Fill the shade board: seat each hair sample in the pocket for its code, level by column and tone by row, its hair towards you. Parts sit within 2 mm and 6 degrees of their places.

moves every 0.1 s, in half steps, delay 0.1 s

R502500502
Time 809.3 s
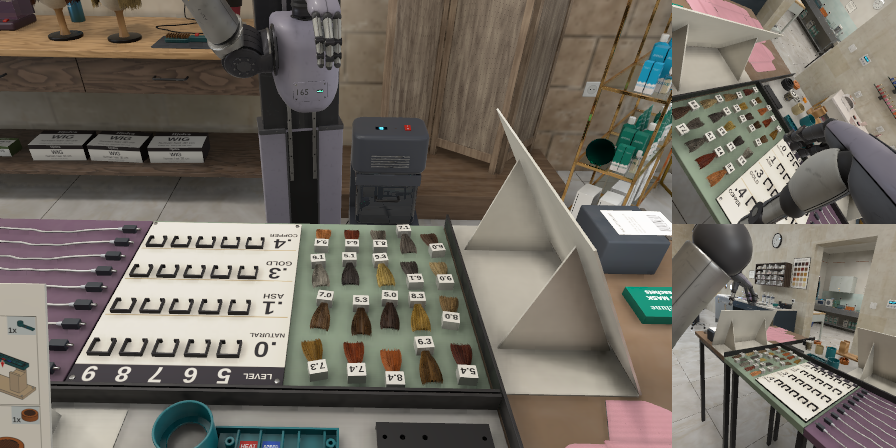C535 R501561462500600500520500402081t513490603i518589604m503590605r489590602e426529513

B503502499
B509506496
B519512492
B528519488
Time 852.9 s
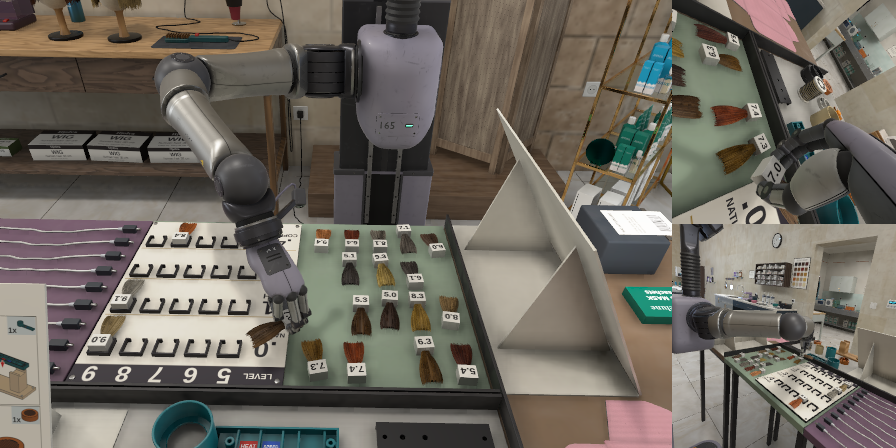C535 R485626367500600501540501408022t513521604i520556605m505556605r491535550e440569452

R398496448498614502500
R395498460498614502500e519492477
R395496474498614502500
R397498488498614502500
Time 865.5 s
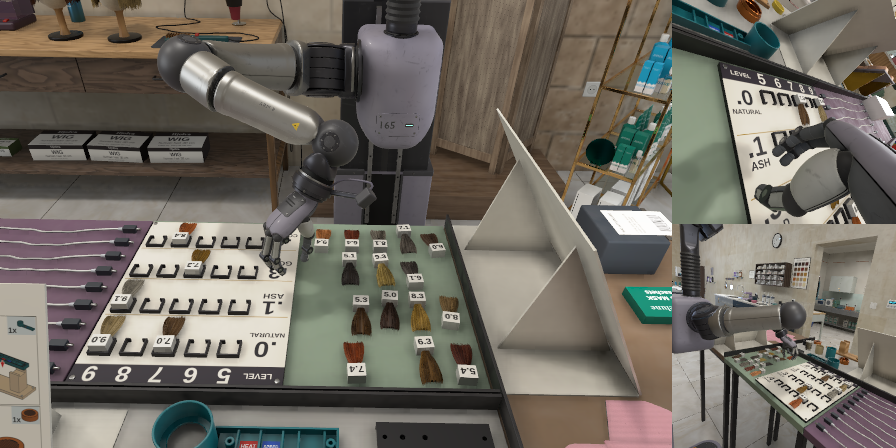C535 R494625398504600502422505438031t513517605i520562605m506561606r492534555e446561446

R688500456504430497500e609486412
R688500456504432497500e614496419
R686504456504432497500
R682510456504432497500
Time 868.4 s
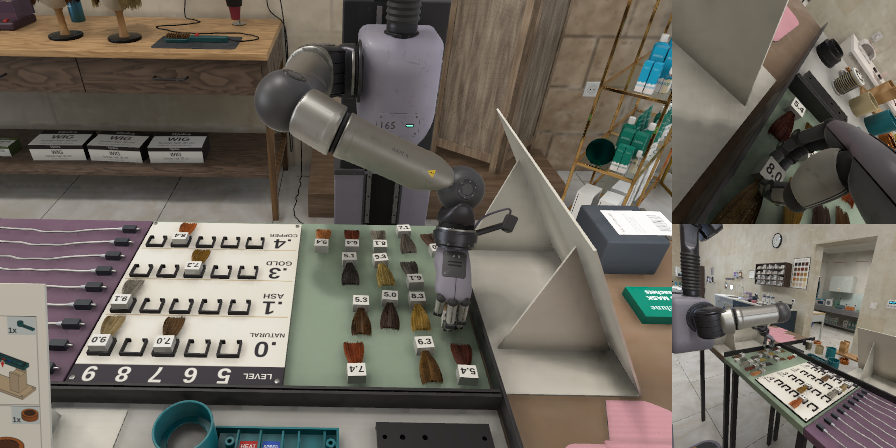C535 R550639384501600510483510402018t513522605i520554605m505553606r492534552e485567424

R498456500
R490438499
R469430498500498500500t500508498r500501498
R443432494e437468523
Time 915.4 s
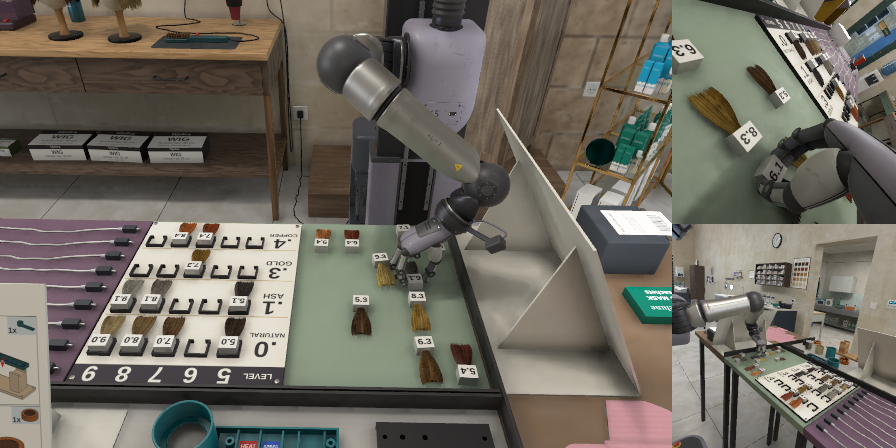C535 R539640407500600500400500494023t513522604i520557605m506557605r492535550e507560444

R498454500
R492438499
R473430496
R446434491500502502500e453470525
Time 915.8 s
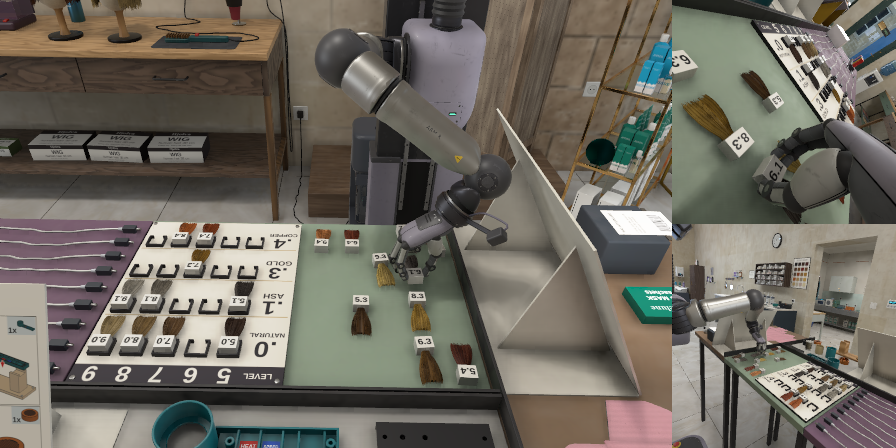C535 R538633406500600500400500494023t513522604i520557606m506557605r492535550e506555446

R411450482e432478532
R378468477500504502500e416490536
R350484470500504500500e409496541
R334492469500504500500e405506546
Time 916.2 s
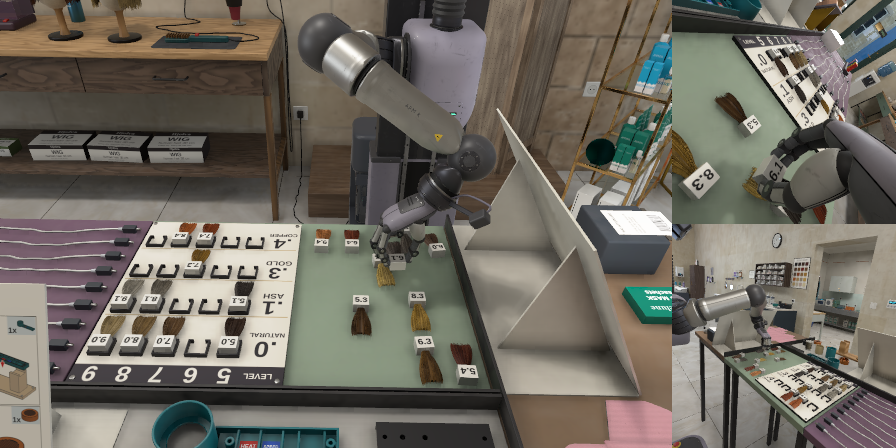C535 R525626403500600500400500495023t513522604i520557606m506557605r492535550e495552451

R326496468500504500500
R324498466500504500500
R324498466500504500500
R324500466500506502500e439524539
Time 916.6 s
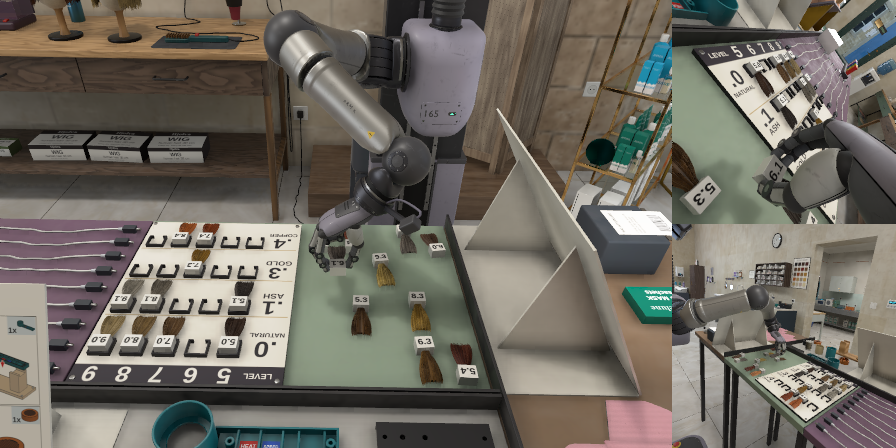C535 R499626398501600501400501497023t513522604i520557606m506557605r492535550e482554458

R324502466
R326508468498504502500
R340520470498504502500
R361530475
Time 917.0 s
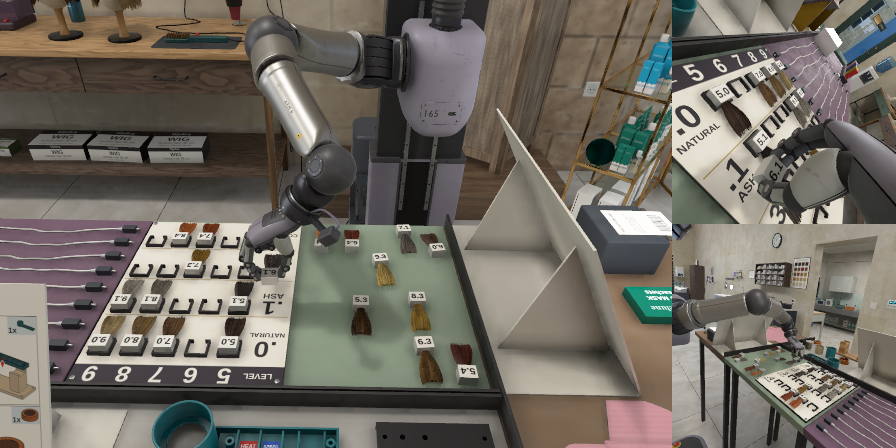C535 R472626393501600501400501500023t513522604i520557606m506557605r492535550e475558462

R397532482
R428528488
R461518493500502500500
hold
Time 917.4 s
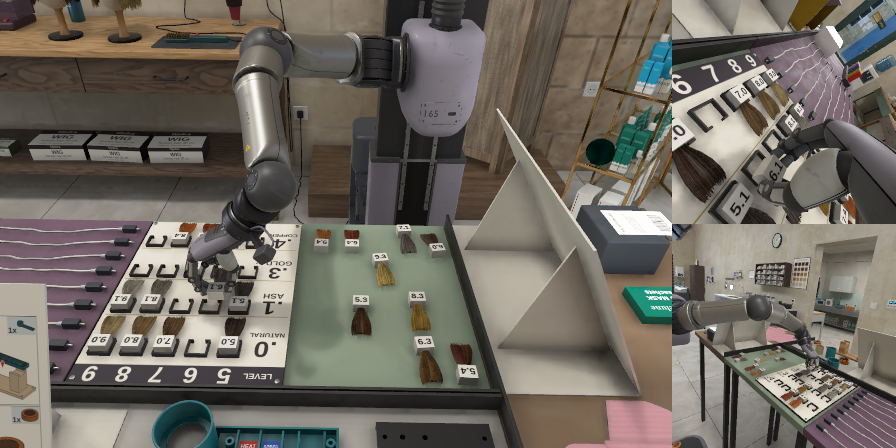C535 R455631389500600501400500501023t513522604i520557606m506557605r492535550e474562461

hold
hold
R500498502498500502500
hold
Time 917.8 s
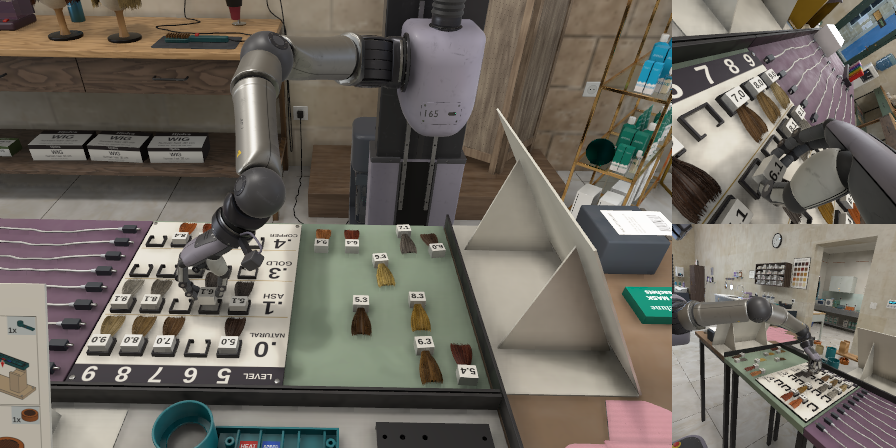C535 R454632389500600501400500502023t513522604i520557606m506557605r492535550e474563461

hold
R502498502500500500500
hold
R504506501498500500500
R505514503496500501500e493510505
R505520503
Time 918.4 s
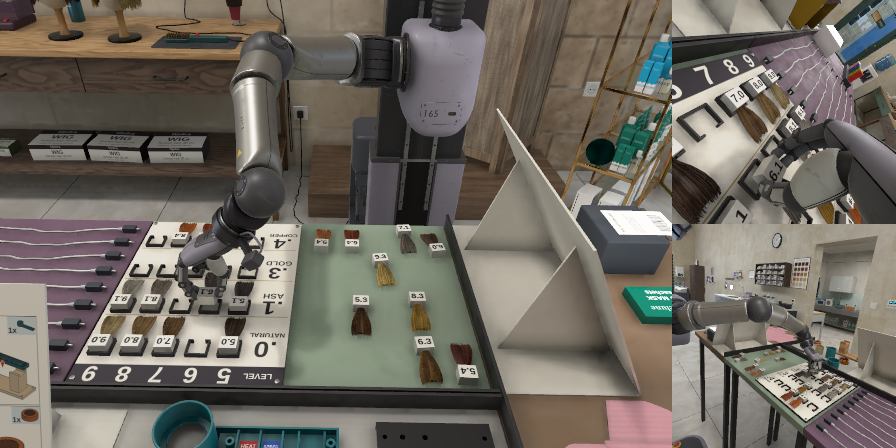C535 R454633389500600500400500502023t513522604i520557606m506557605r492535550e474563461

R503522504
R502518502498500500500
R502512502t501504499r500500499
R502508502t500501500i500499500m500499500r500500499
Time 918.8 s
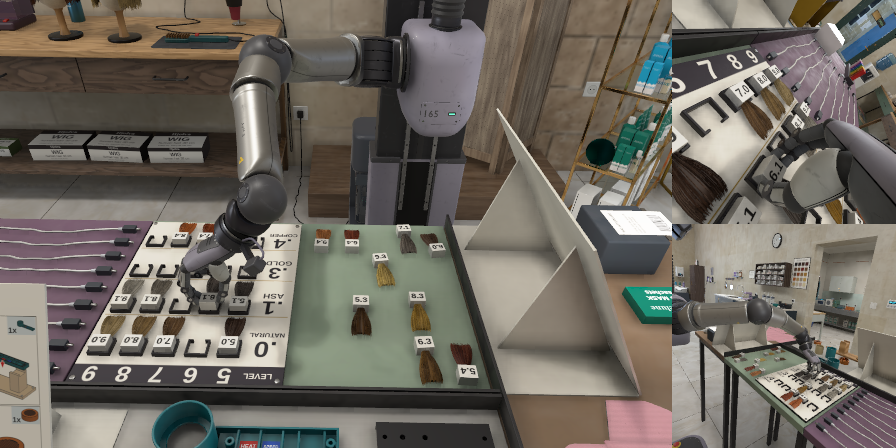C535 R454636389500600499400500502023t513522604i520557606m506557605r492535550e474565461

R502504502t500499500i500501500m500501500r500500501
Rt500498500i500502500m500502500r500500501
Rt500497500i500504500m500504500
Rt500496500i500505500m500505500
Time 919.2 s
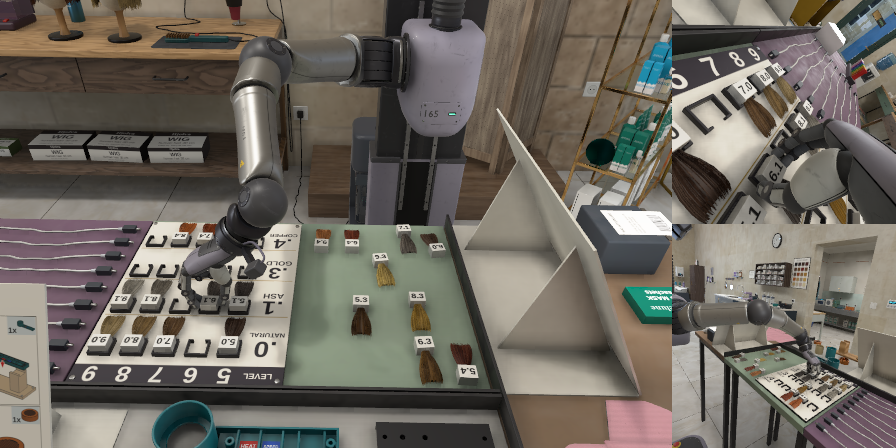C535 R454637389500600498400500501026t513520605i520559606m506559605r492535551e474565461

Rm500503500r500500501
Ri500502500r500499503
Rr500499504
Rt500499500i500499500
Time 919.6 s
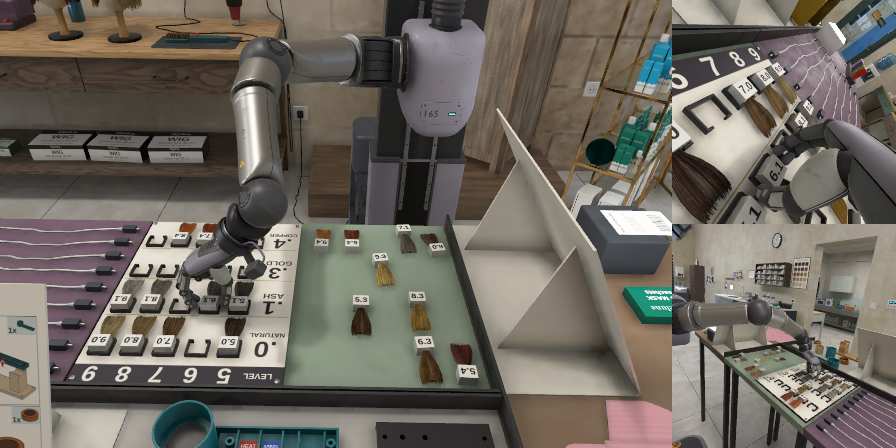C535 R454637389500600498400500501033t513517605i520563606m506563605r492534552e474565461

Rr500500502
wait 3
R502488502
R504476501
R516458498
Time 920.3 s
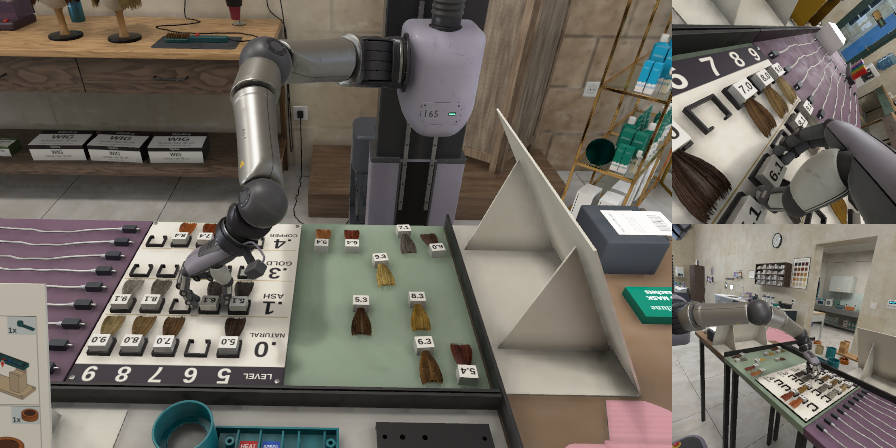C535 R454637389500600498400500501033t513516605i520562606m506563605r492534555e474564461

R532444496500498500500
R565440487
R596444480500496500500e530474482
R634460473e550478465
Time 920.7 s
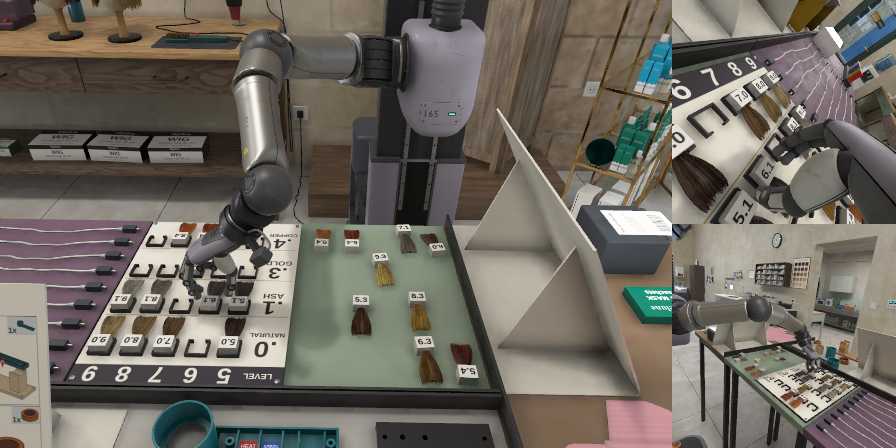C535 R459629388500600498400500501033t513516605i520562606m506563605r492534555e476560460

R661476467502496500500e568488450
R681488463502496500500e588494439
R690496461502494500500e602502435
R694498461e614508438
